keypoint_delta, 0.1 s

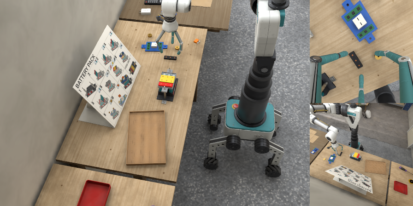R 9 1324 1401, 0 100 0, 95 0 32, 91, tips 0 -52 199, 45 26 200, -45 26 200. Base. Camera 2176, -5 79 61, 100 6 0

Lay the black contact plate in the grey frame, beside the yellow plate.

R500512500495499497503499501t500500500i500500500m500500500 B500500500
